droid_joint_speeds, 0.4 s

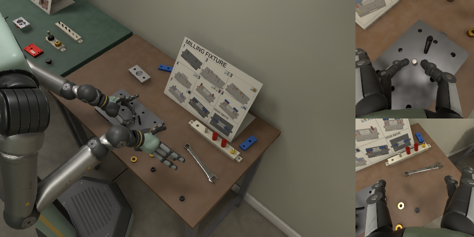R joints -30 11 -4 136 19 -56 93, 450 -294 169, 75 -14 -65, -18 -98 0, 126, tips 0 -76 145, 23 96 134, 0 74 147, -23 96 134. L joints 1 27 -60 111 17 -50 100, 422 -15 44, 60 -36 -72, -61 -78 -12, 24, tips 0 22 145, 23 -100 132, 0 -20 147, -23 -100 132. Torso joints 935. Base. Camera 138 -819 1158, 33 49 -81, 83 -55 0

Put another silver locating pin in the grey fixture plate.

[0.06, 0.01, 0.01, -0.05, -0.07, -0.02, 0.05, 0.00, 0.000, 0.004, 0.000, 0.000, 0.009, -0.006, 0.000, -0.005, 0.000, 0.000, 0.009, -0.006, 0.00, 0.01, 0.00, 0.06, 0.02, -0.03, -0.02, 0.79, 0.000, 0.002, 0.000, 0.000, -0.002, -0.002, 0.000, -0.005, -0.002, 0.000, -0.002, -0.002, 0.000, 0.000, 0.000, 0.000]
